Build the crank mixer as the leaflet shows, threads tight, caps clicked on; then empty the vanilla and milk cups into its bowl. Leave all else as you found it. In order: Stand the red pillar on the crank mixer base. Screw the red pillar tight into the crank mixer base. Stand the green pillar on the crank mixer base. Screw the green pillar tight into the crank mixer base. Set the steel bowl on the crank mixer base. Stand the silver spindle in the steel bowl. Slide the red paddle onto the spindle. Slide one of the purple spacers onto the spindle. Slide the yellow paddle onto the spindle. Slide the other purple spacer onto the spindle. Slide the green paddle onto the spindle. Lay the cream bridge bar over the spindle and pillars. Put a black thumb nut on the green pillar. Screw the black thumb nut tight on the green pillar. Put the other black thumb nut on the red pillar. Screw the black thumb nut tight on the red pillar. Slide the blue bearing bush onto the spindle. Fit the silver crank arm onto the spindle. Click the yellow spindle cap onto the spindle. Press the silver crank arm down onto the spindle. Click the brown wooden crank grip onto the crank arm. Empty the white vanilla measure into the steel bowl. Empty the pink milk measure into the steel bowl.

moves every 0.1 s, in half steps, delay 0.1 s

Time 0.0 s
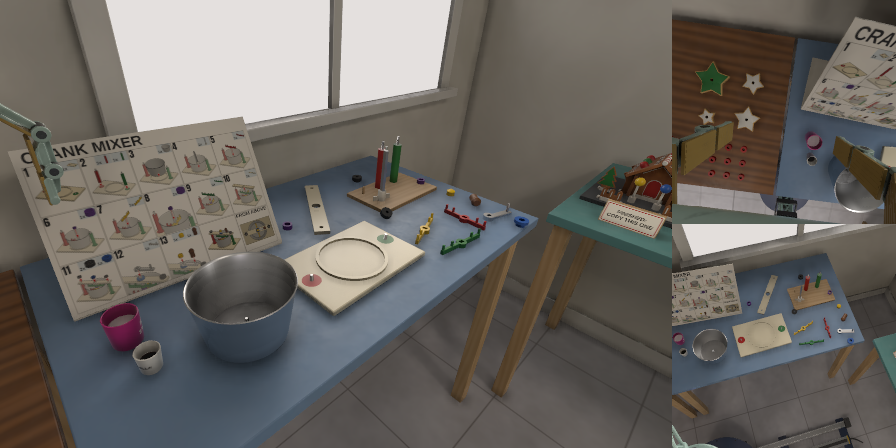C531 R389562354500600500574500567176e459401298

hold
B500498499
B500493497
B500485495
B500477492
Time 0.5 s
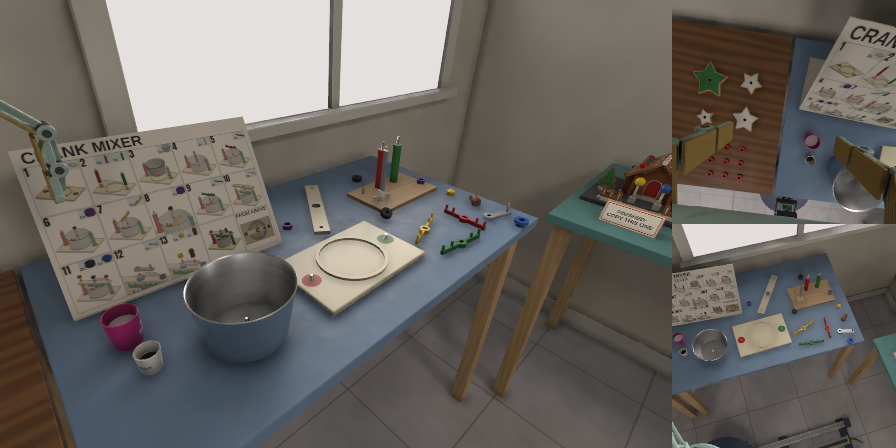C531 R390562356500600500574500567176e459401299

B500469490
B501463487
B501456485
B501450483
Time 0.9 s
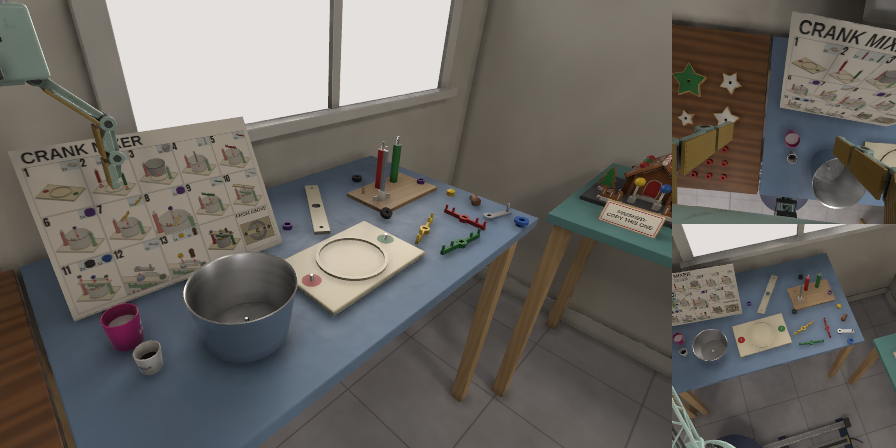C531 R407563373500600500577500564176e475401314

B503446481
B504441479
B504437478
B506435478
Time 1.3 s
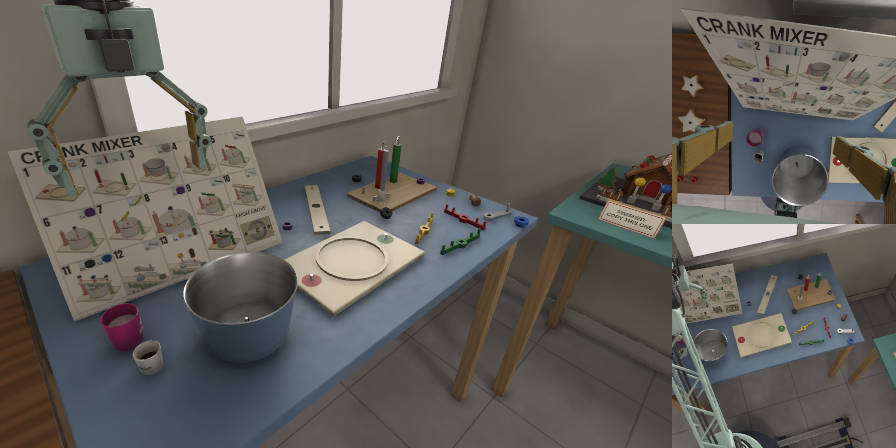C531 R434562398500600500581500559176e498401336

B507433477
B508431476
B510431475
B511432476
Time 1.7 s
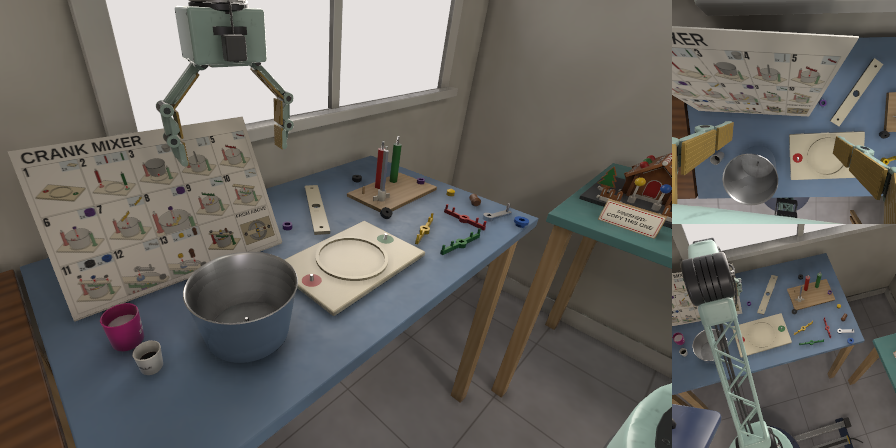C531 R462562424500600500584500554176e518401355

B512434477
B513436478
B513439478
B512443479
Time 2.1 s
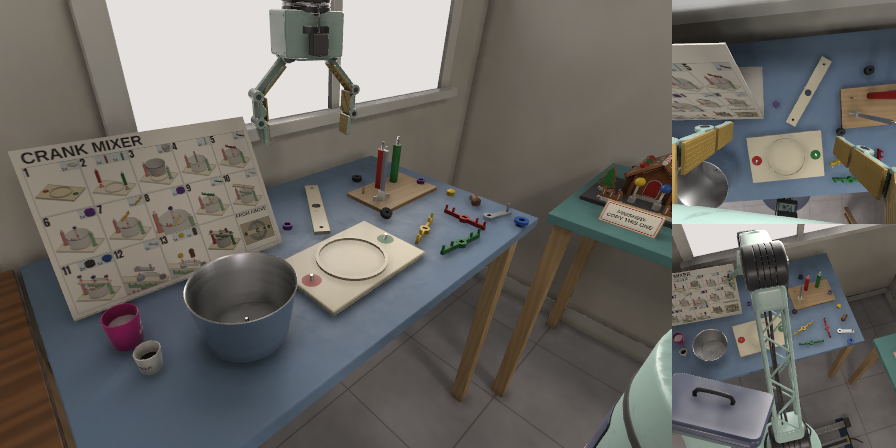C531 R497563456500600499588501547176e552401385

B512449481
B513454484
B512460486
B510466488
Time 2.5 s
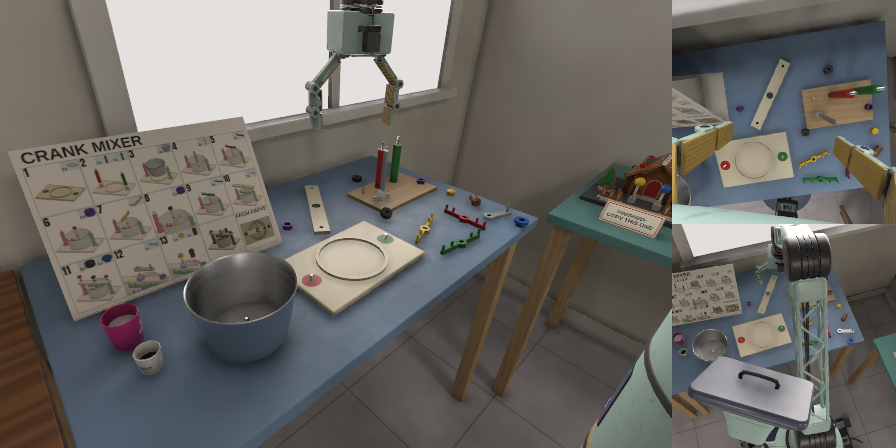C531 R521563476499600499590501543176e572401402

B508473490
B506480493
B504488495
B502495498
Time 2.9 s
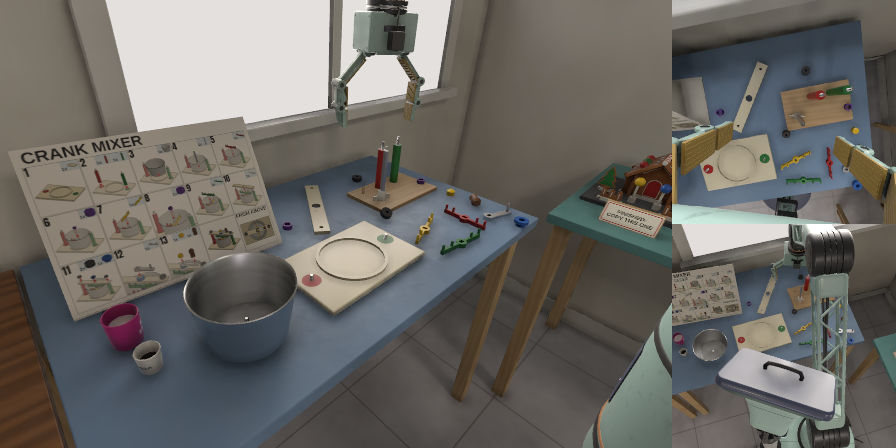C531 R532562485499600499591501541176e581401410

hold
hold
hold
hold
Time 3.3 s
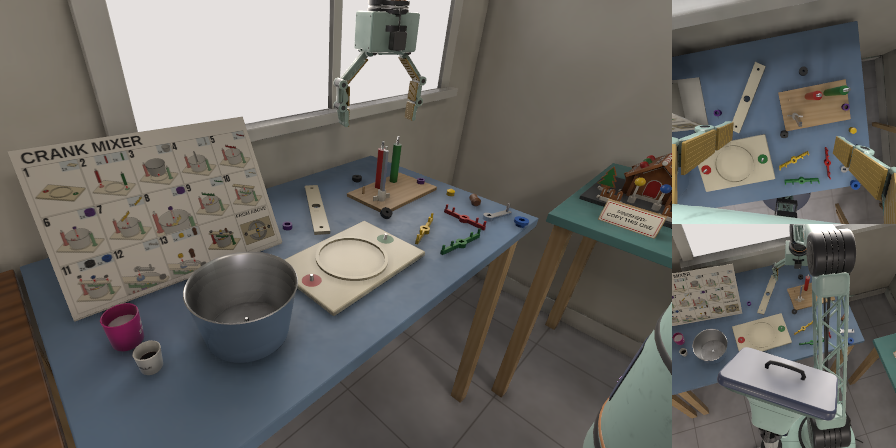C531 R532562485500600500591500541176e581401410

hold
R504494514500492500460
R509490530500482500460
R515494545500468500460
R517502556500454500500
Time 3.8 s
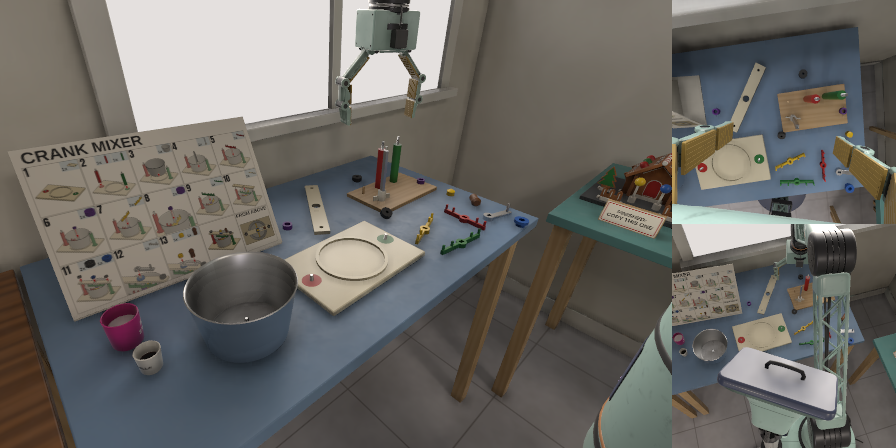C531 R533561488500600500588500547176e582401411

R519508566500444500460
R520512568500442500460
R518520565503444501460
R517524560503446501460
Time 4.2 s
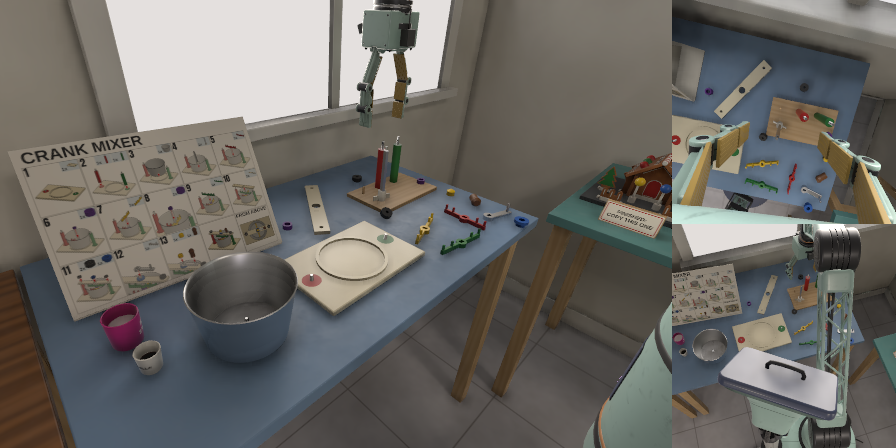C531 R537562501500600498564501577123e583407420

R515524545504454500460
R511526536504466500463
R506524520503480501500
R502524511503490501500
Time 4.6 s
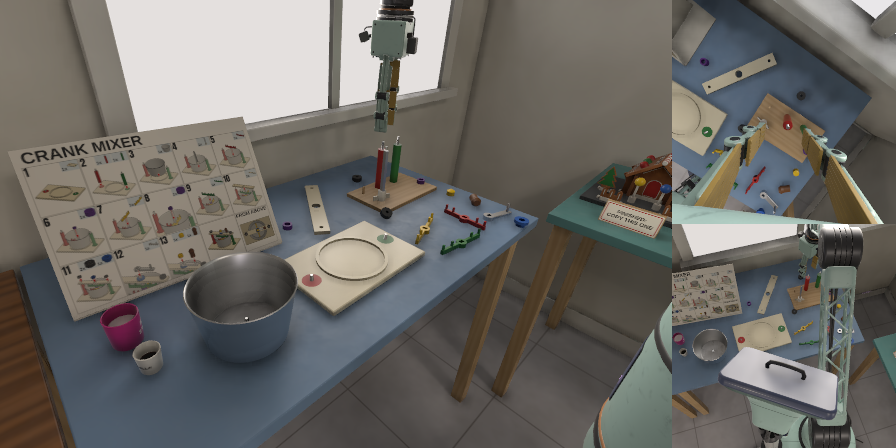C531 R540568512500600499532501595059e583414429

R501518502
R499510498
R500506500
hold
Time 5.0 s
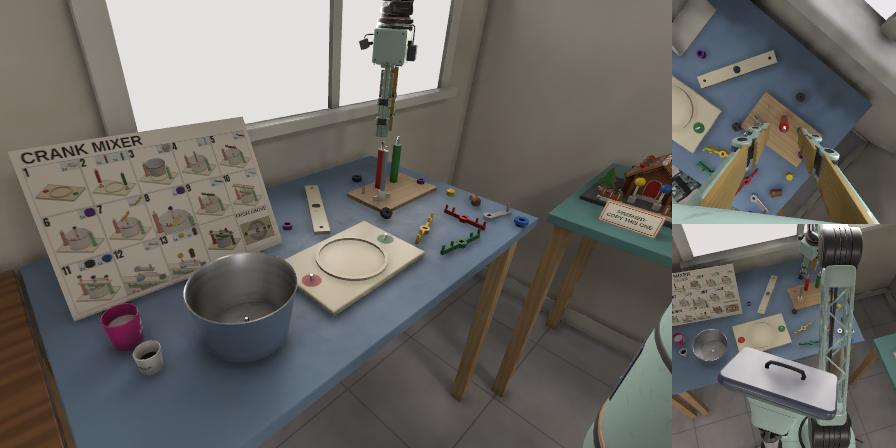C531 R540572512500600500530500595057e583415429

hold
hold
R500518500
R502540499
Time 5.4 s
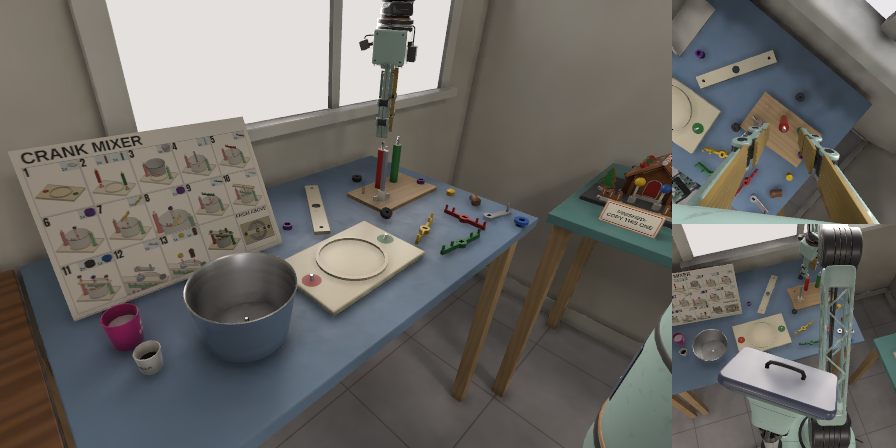C531 R540573512500600500530500595057e583416430

R502560499
R500564500
R500556500500500500500
R500544500
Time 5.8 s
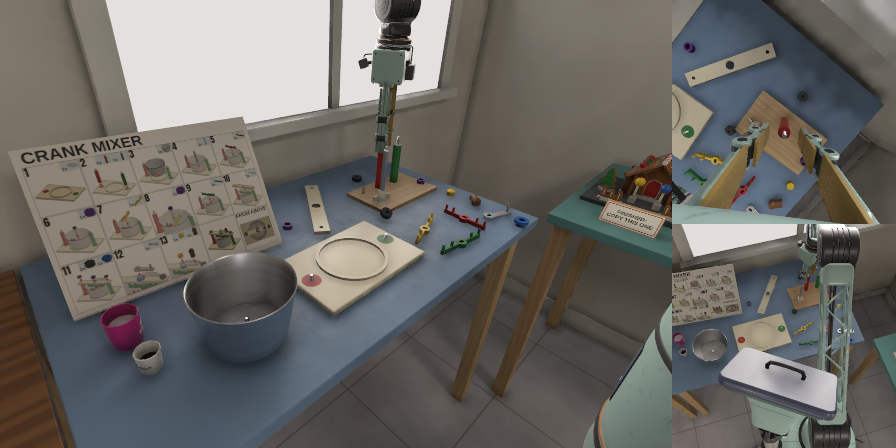C531 R540586512500600499530500595057e580422435

R502524499
R500514500
R500506500
hold
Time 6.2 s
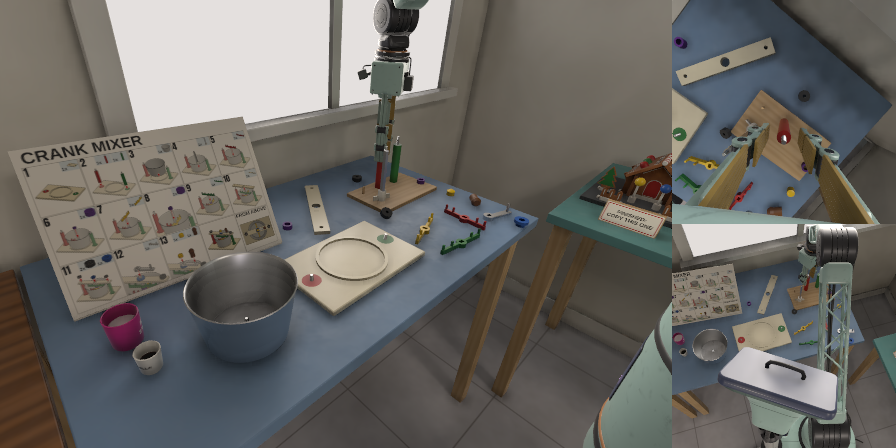C531 R540590512500600500530500595057e580424436

R500500500
R500500500500500500460
R500500500500500500460
R500502500500500500460
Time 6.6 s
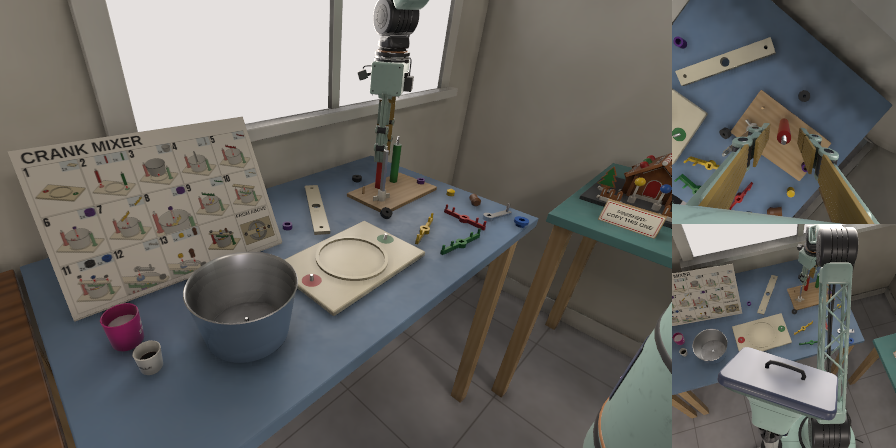C531 R540590512500600500530500595051e580424436

R500502500500500500469
hold
R500500500
hold
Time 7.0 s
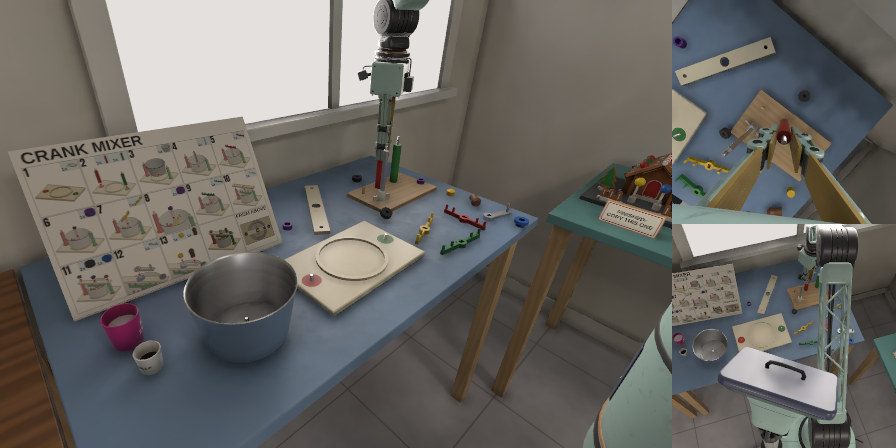C531 R540590512500600500530500595024e580424436

hold
R500476500
R500448500
R500412500
R498394501
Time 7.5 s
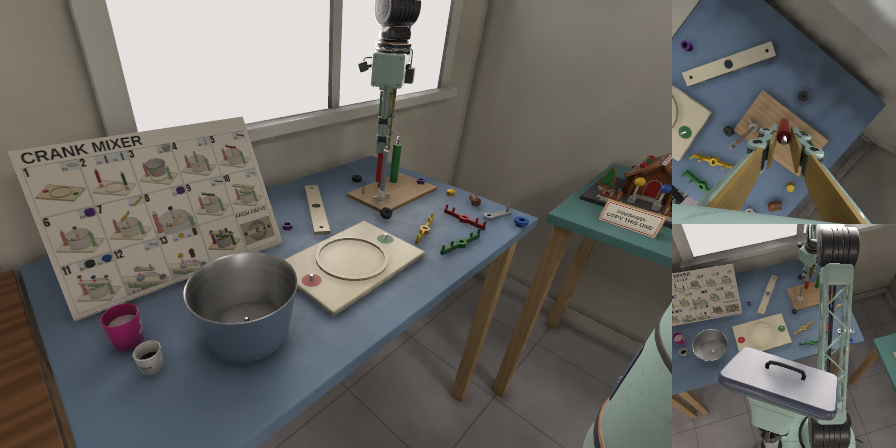C531 R540580512500600501530500595024e582418432

R500388496499498498500
R495394489499492498500
R485414469499478498500
R476430444497462499500
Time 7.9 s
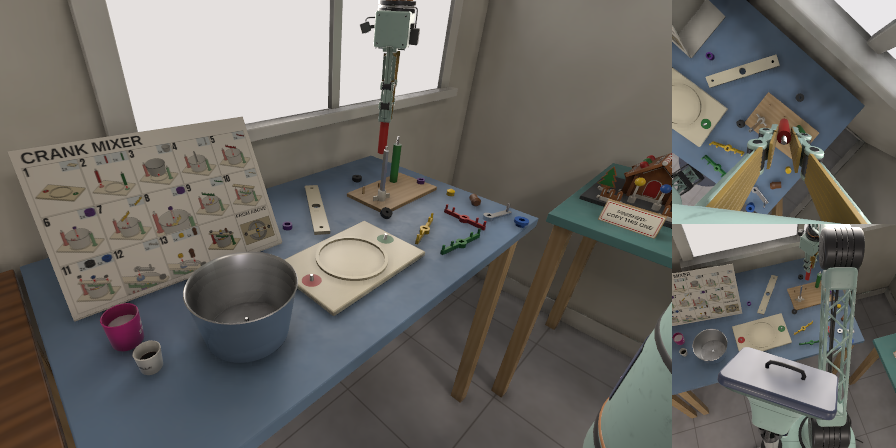C531 R540560511500600501526499597024e585410425

R467450419499446498500
R463464405499434498500
R457480397497428499500
R457488392496426500500
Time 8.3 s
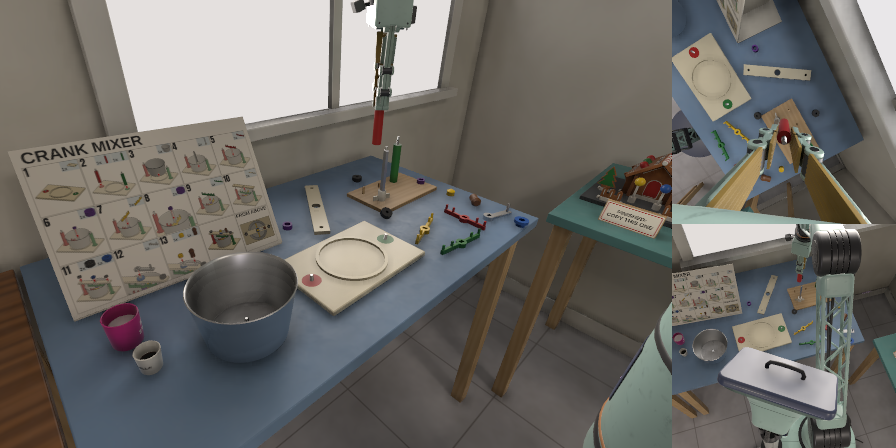C531 R531549490500600502477498597024e584398407

R457498392496426500500
R458504394496428500500
R458512394496426500500
R458514394496426500500
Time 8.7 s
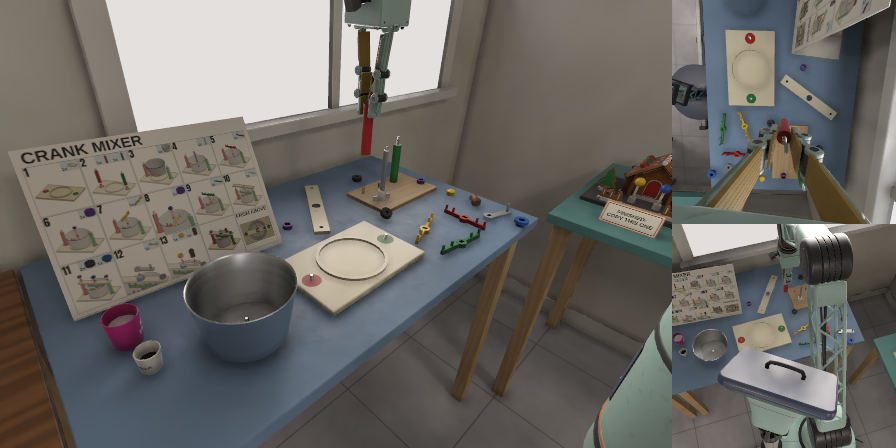C531 R522550467500600501430499571024e580392394

R458518394497426499500
R456522395497428499500
R456526395496428500500
R457528397496426500500
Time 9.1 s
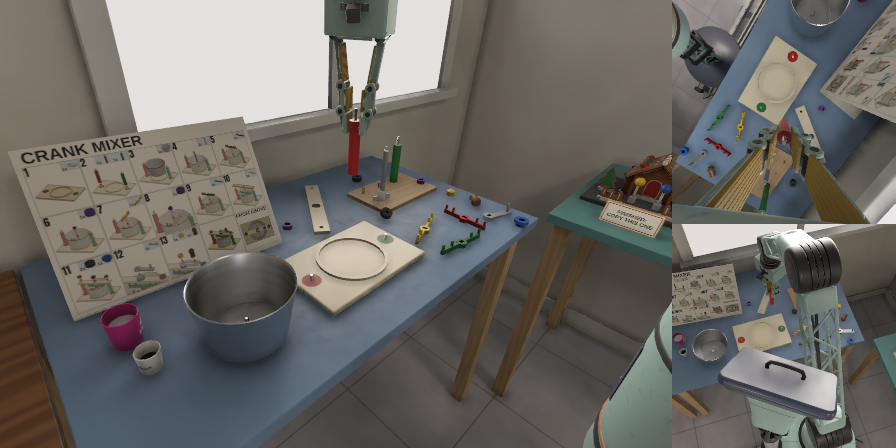C531 R513554445501600502403500524024e575389384

R459532396496426500500
R459536396496428500500
R460542400496428500500
R461546402496426500500
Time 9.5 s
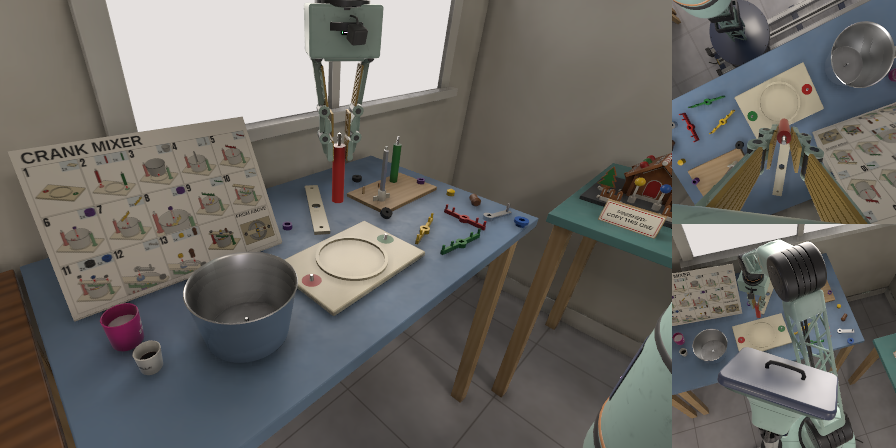C531 R506561425501600502403502477024e570389377

R462552403496426500500
R462556408497430502500
R469562422495446503500
R476562440495462503500
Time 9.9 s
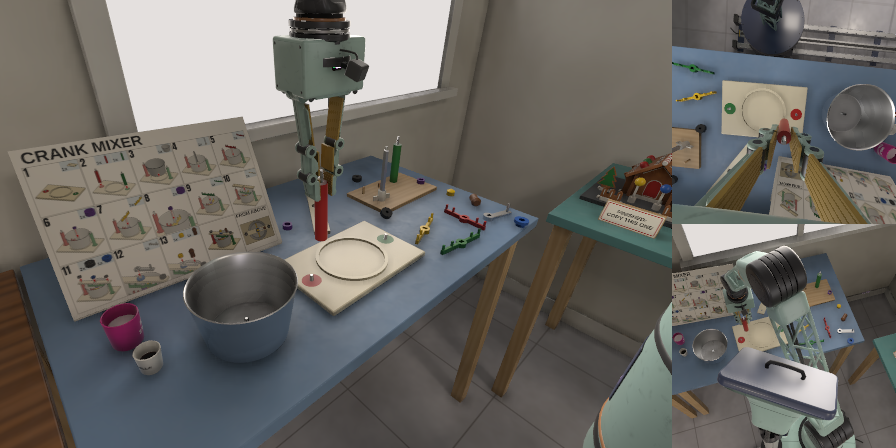C531 R498572405501600502428502431024e559392370

R485556465497478502500
R491542482
R497528495498498501500
R500514500
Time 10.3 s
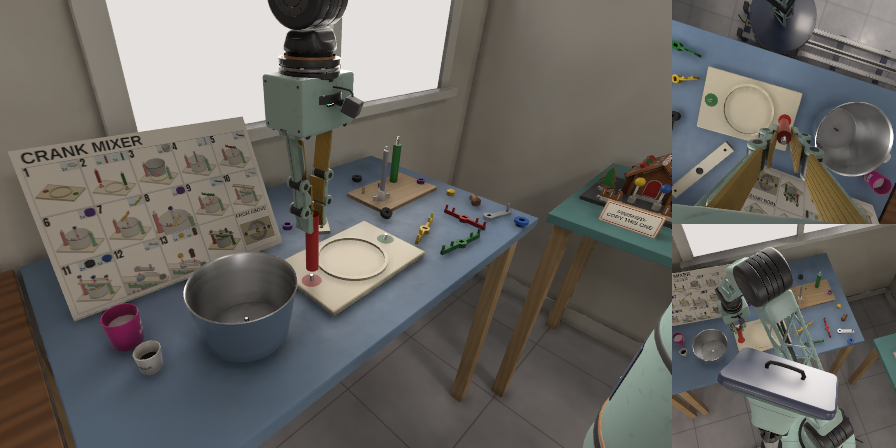C531 R495582398500600501438501422024e550397369

R500506500
hold
hold
hold
R500502500
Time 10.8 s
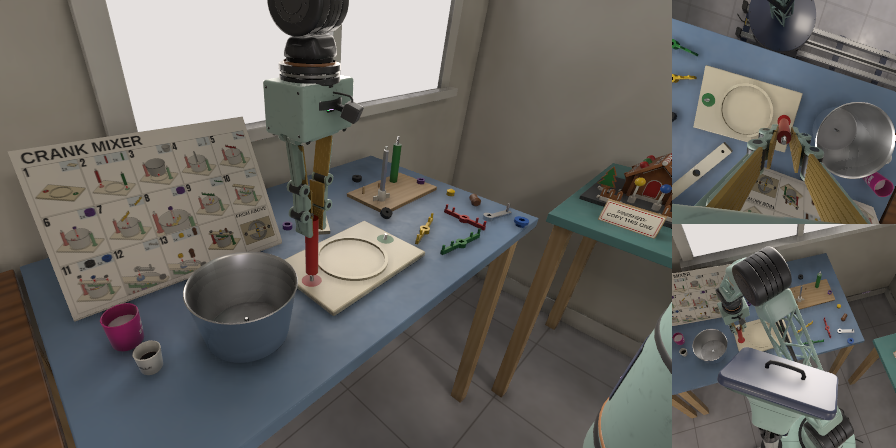C531 R495584398500600500438500421024e549398370

R499504498
R498508497
R498510497
R499510498
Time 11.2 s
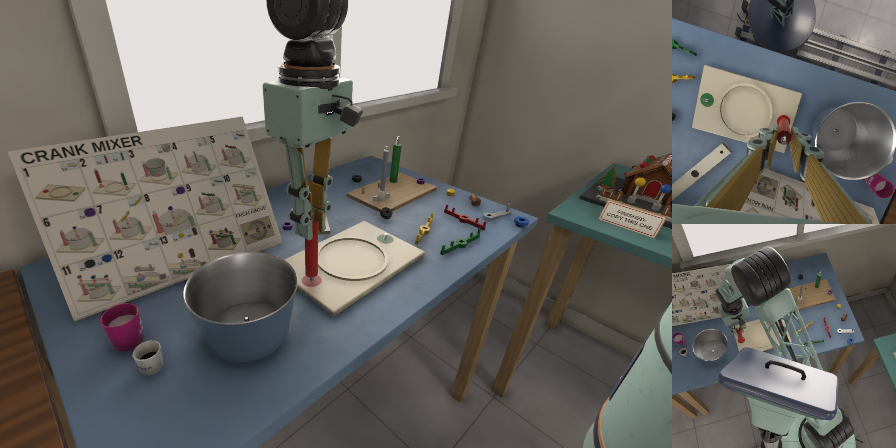C531 R494585398500600500438500421024e548399370

R500508500
R500508500
R500514500
R500500500
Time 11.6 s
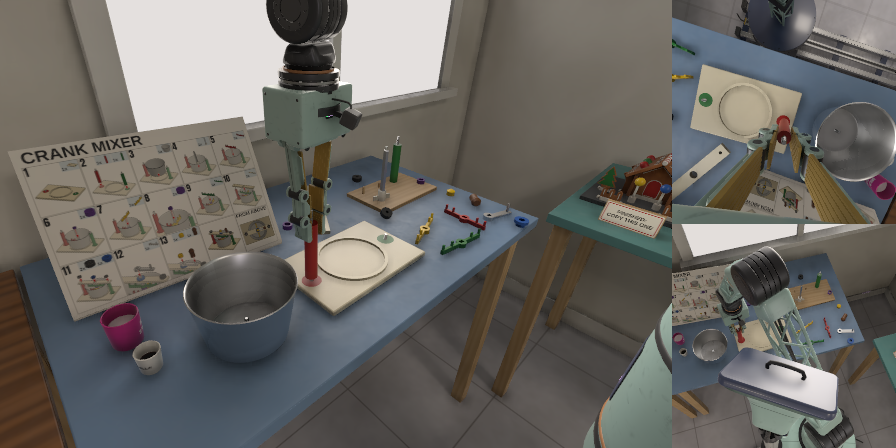C531 R494586398501600500438500422024e547400371

hold
hold
hold
hold
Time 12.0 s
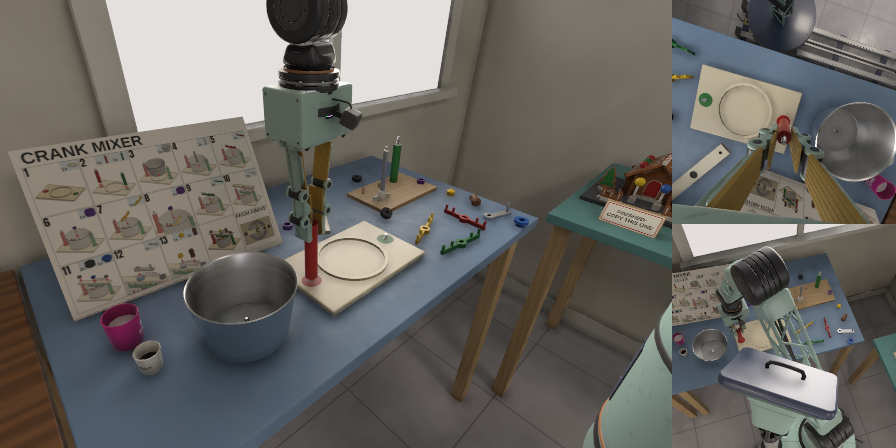C531 R494586398500600500438500422024e547400370

hold
hold
R498502501
R500504500
hold
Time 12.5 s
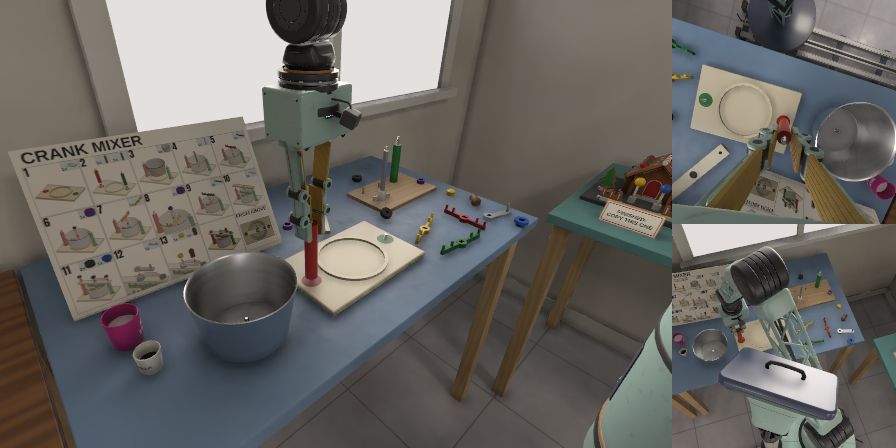C531 R494586398501600500438500421024e547400370

hold
hold
R498506501
R500506500
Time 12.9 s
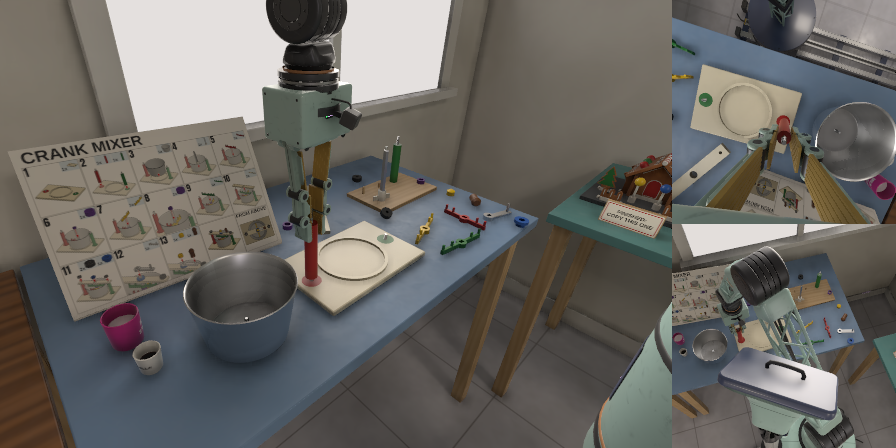C531 R494586398500600500438500422024e547400370

R502506499
R502504499
R499504498
R496506500
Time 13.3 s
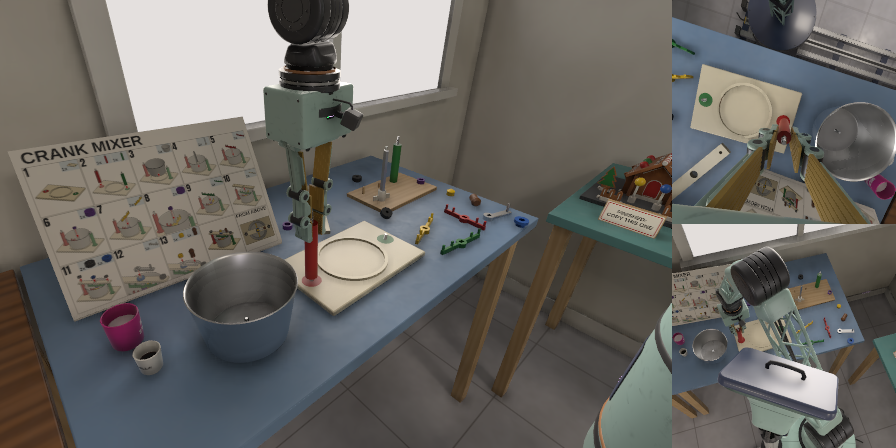C531 R494586398500600500438501422024e547400370

hold
R499504503
hold
R502506503
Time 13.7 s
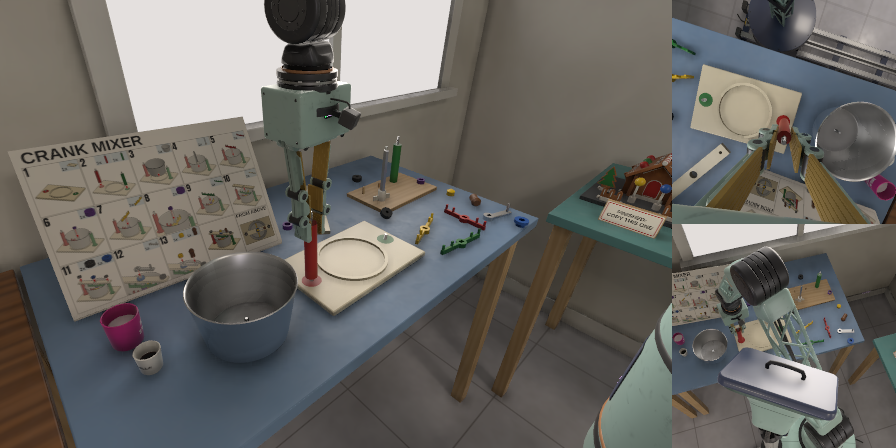C531 R494586398501600500438500421024e547400370

hold
hold
R503504501
R504504500
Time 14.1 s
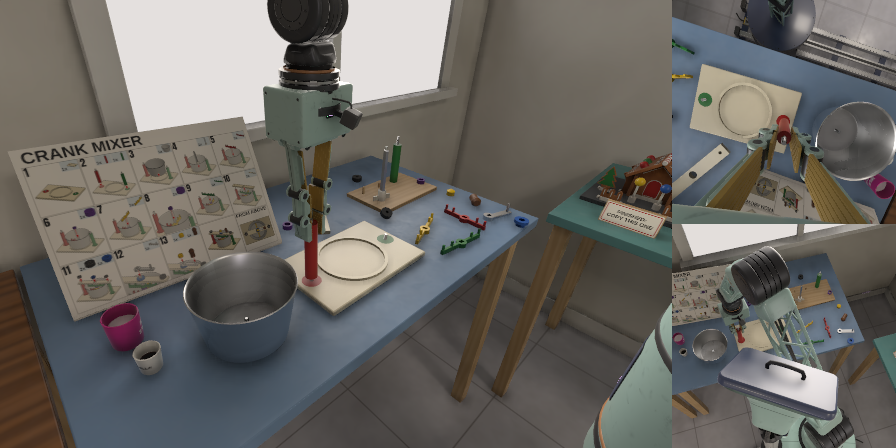C531 R494586398500600500438500421024e548400371

R505504497
R502506496
hold
R501506497
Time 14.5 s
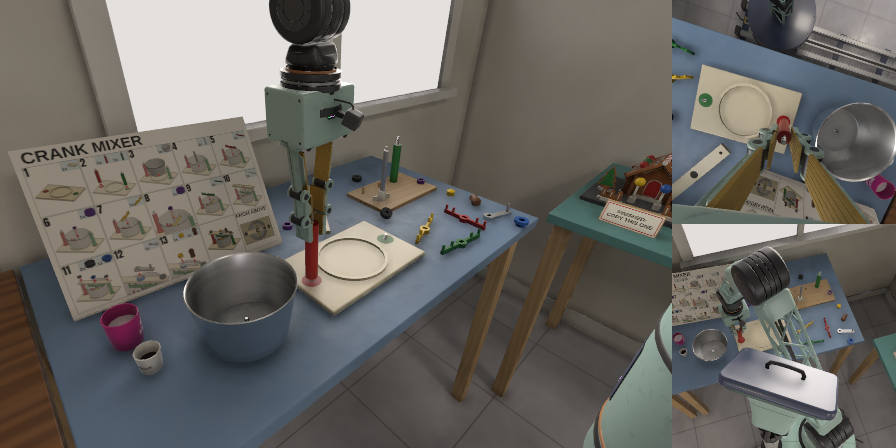C531 R495586398500600501438501422024e548399370

R498506497
hold
R496504498
R496504498
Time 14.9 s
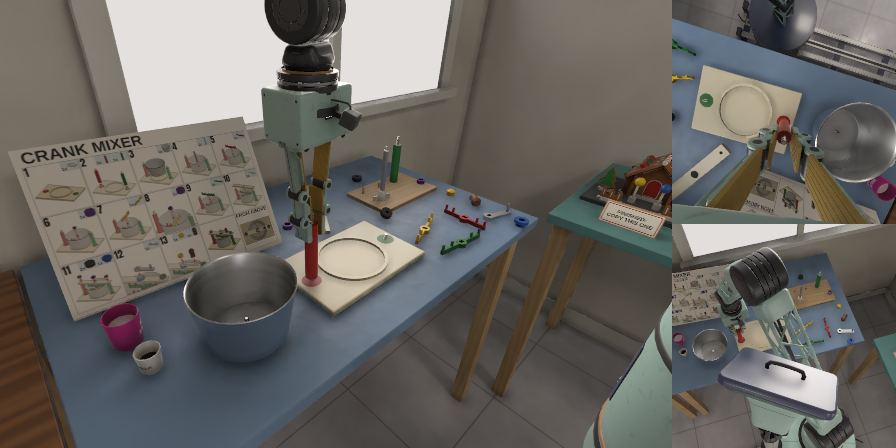C531 R494586397501600501438502422024e547400370

R494506499
R496506500
R497506502
R497504502
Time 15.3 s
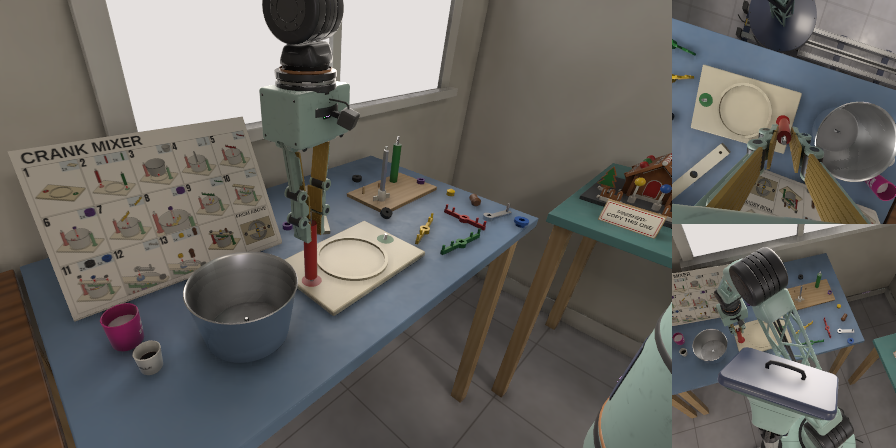C531 R494586398501600501438501422024e547400370

R497504502
R498506504
R499506506
R500504504
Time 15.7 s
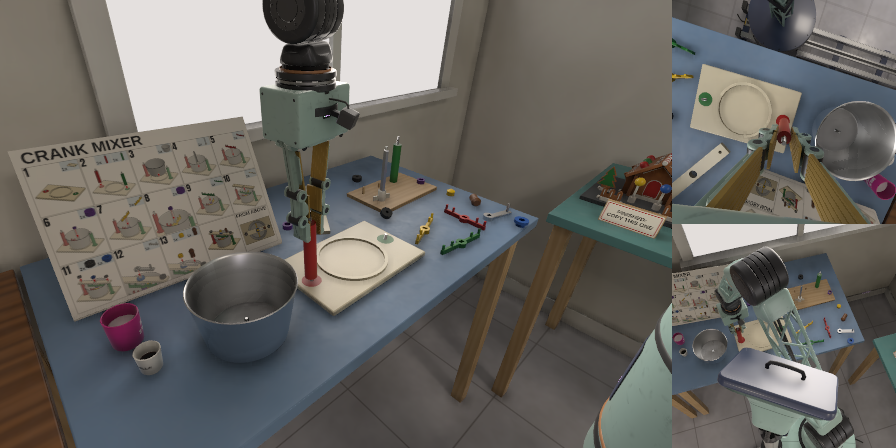C531 R494586398501600500438500421024e547400370

R502504503
R505506504
hold
R506504501
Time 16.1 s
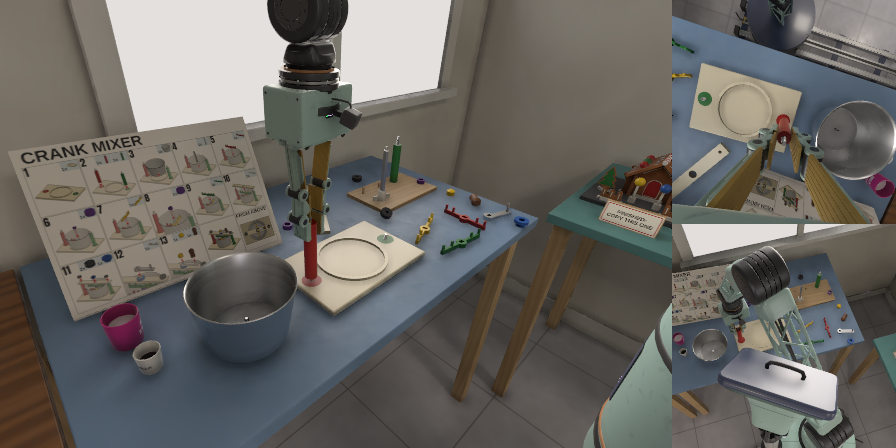C531 R494586399499600499438499421024e548400371

R506504501
R507506500
R505504497
R501502497
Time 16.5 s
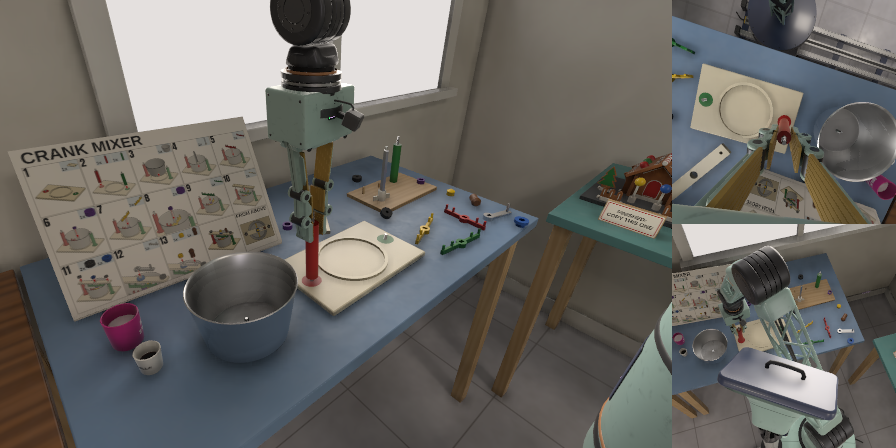C531 R495587399500600500438500422024e548400371

R497502499500500500500
R497504499
R500504500
R500506500499500503500
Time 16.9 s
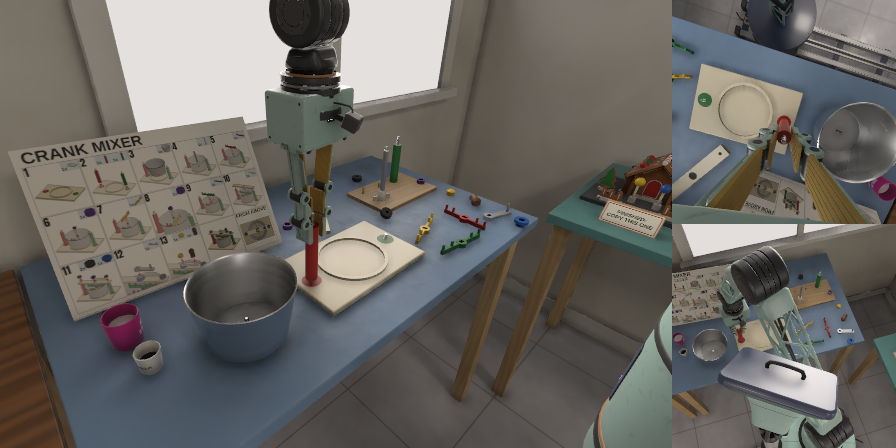C531 R495587398500600500438500421024e547400371

R500508500
R500506500500500500500
R500506500
R500508500
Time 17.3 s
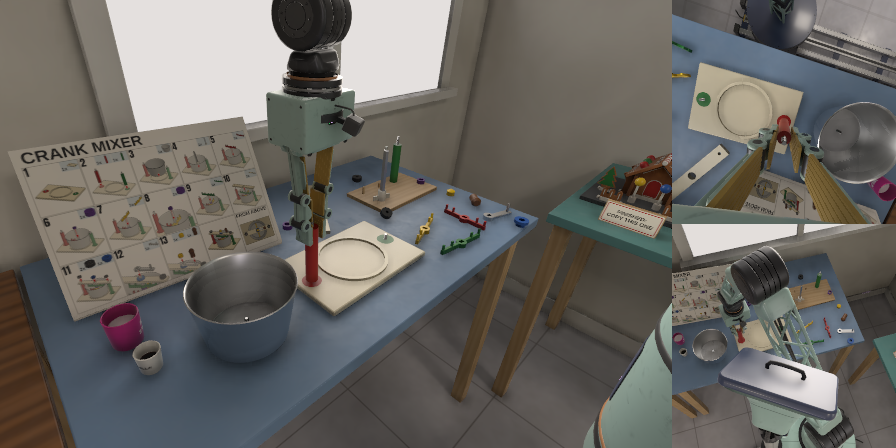C531 R495588398499600500438500421024e547401372

hold
hold
hold
R500506500
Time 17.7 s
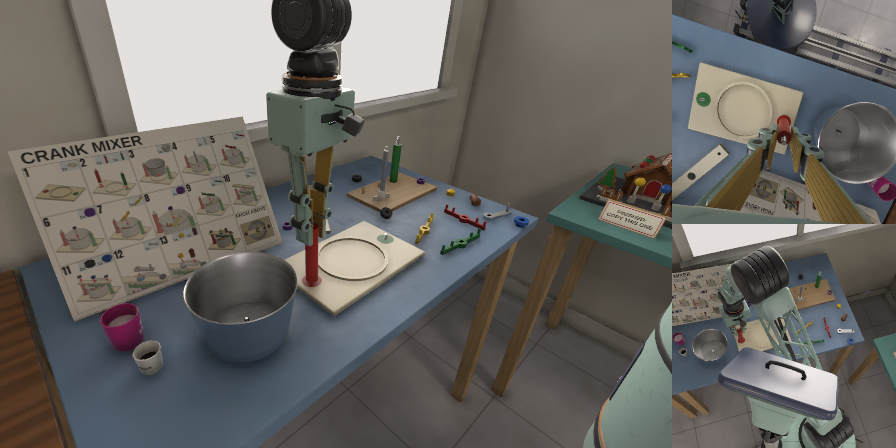C531 R495588398499600500438500421024e547401372

hold
R500500500
hold
hold
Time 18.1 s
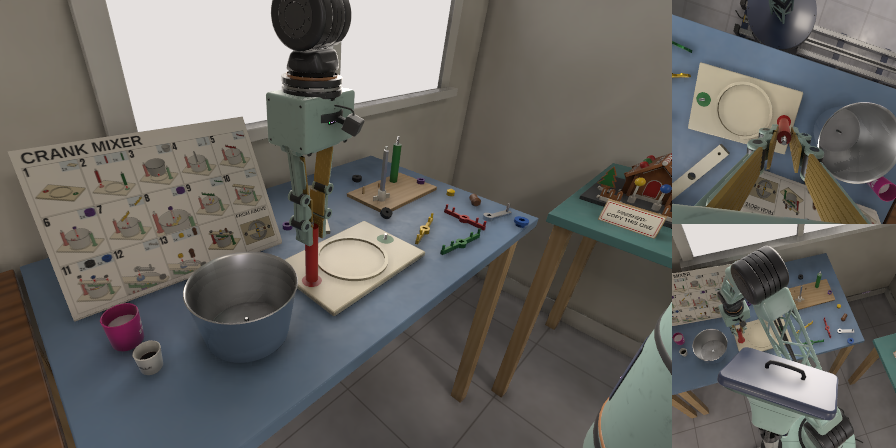C531 R495588398499600500438499421024e547401372

hold
hold
R500500500500534500500
R500500500500568500500
R500500500500580500500
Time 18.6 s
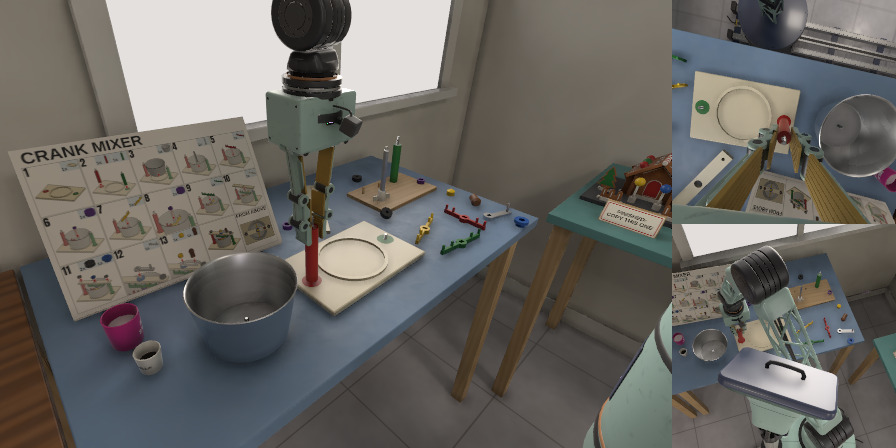C531 R495588398499600500426500433024e547401372

R500500500498580501500
R500500500498580501500
R498500501498582501500
R497500499498580501500
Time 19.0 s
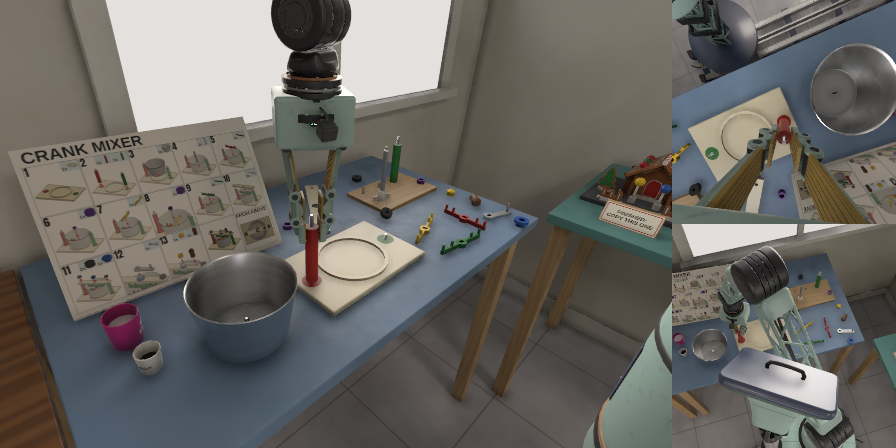C531 R495588399500600501401500487024e547401371

R497500499498580501500
R497500499498582501500
R497500499498582501500
R497500499499582503500
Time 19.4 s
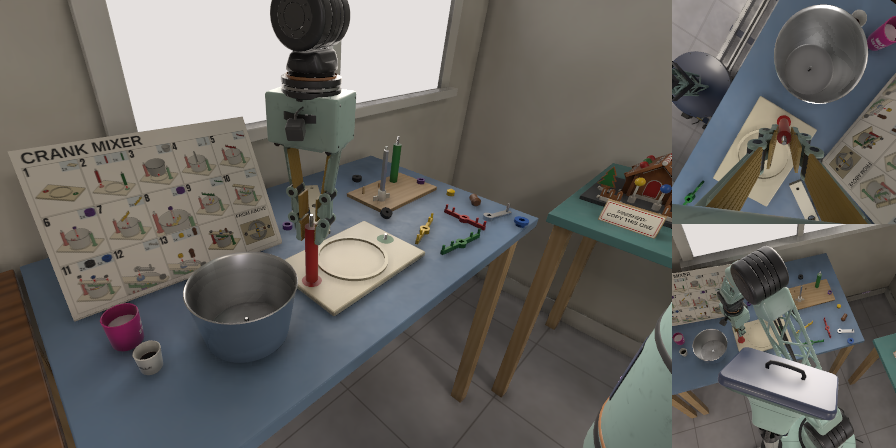C531 R495588399500600500411500546024e546401371

R497500499499582503500
R496500500498580501500
R496500500499580503500
R496500500499582503500
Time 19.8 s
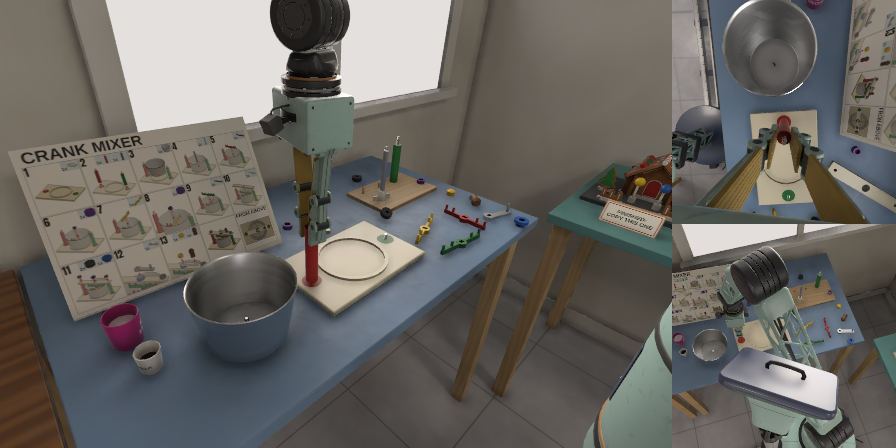C531 R495588398500600500460500592024e546401371

R496500500499582503500
R496500500499580503500
R496500500499580503500
R497500502499582503500
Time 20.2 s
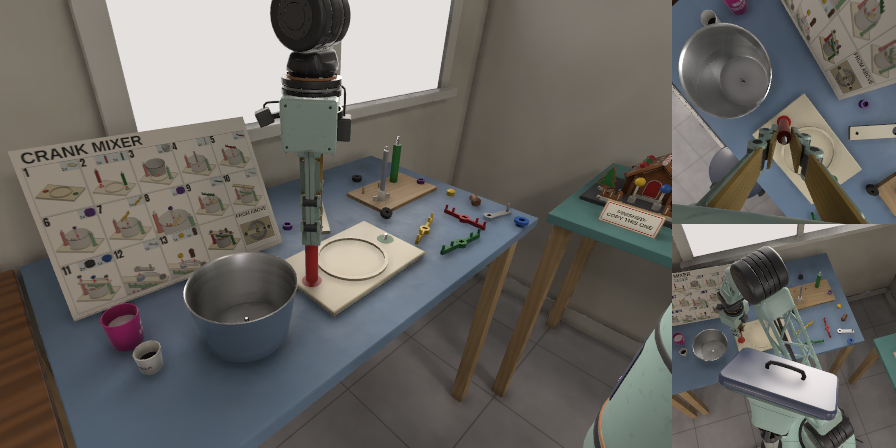C531 R495588398500600500519500598024e546401371

R495500503499582503500
R495500503499582503500
R495500503499580503500
R495500503499582503500
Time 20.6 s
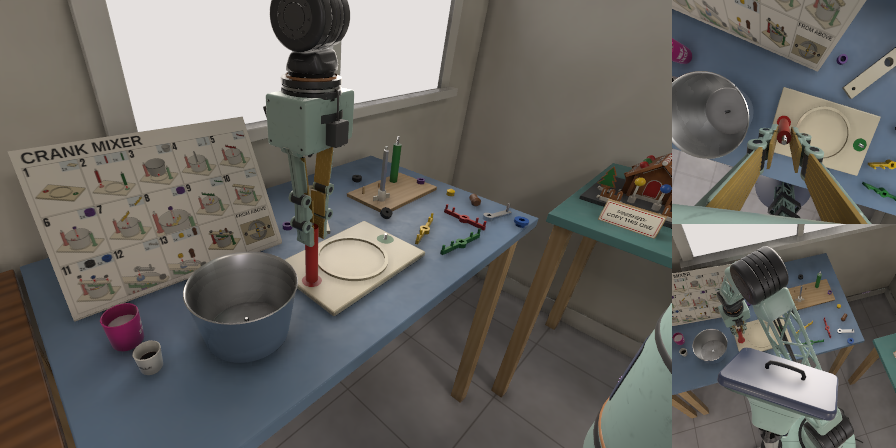C531 R495588398500600500572500570024e546401371

R495500503499582503500
R497500502499580503500
R498500504499580503500
R498500504499582503500
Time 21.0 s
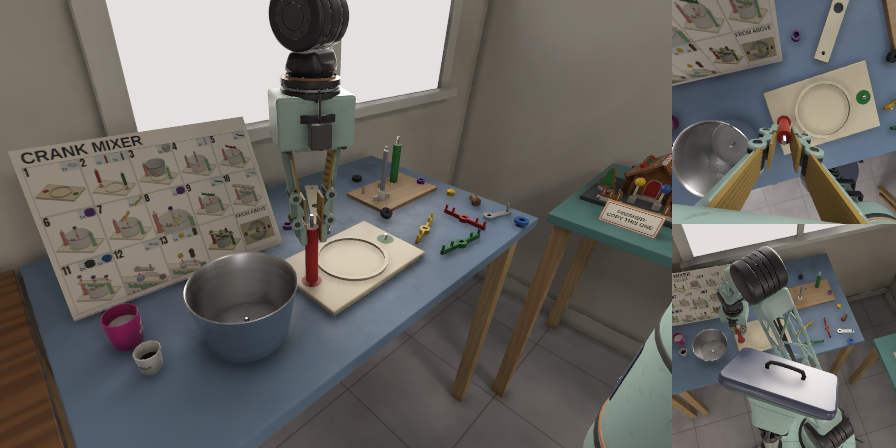C531 R495588398500600500597500524024e546401371

R498500504499582503500
R498500504499582503500
R498500504499582503500
R498500504501582502500
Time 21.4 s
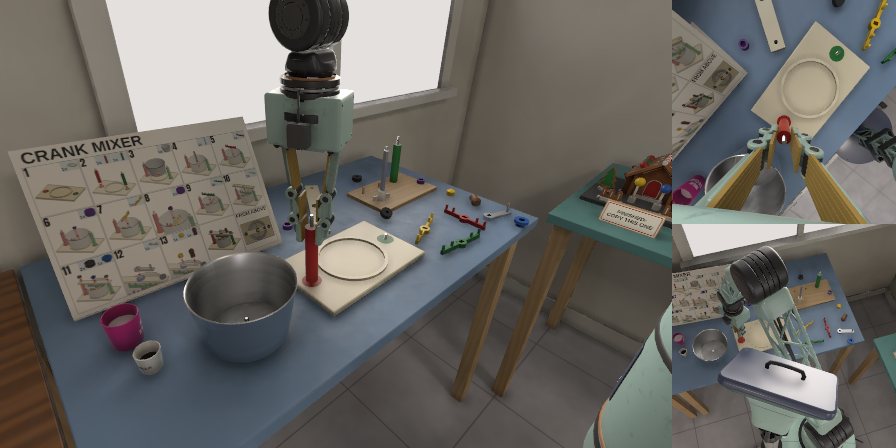C531 R495588398500600499590500456024e546401372

R499500503501580502500
R499500503501580502500
R499500503501582502500
R499500503501582502500
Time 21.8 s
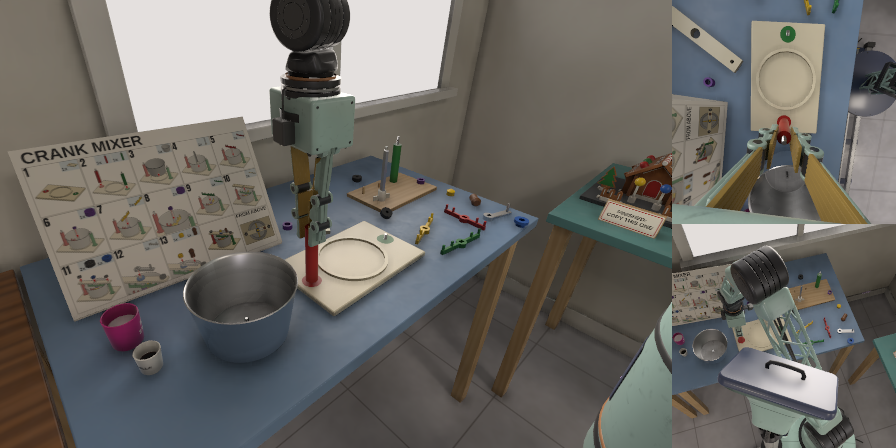C531 R495588398500600499549500413024e546401372

R499500503501580502500
R499500503501582502500
R501500502500582500500
R501500502500576500500
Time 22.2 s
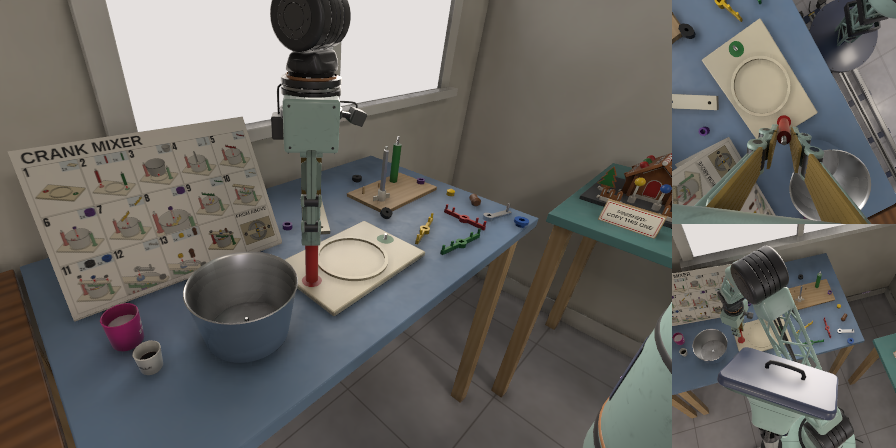C531 R495588398499600500498500400024e546401372

R501500502500548500500
hold
R500500500
hold
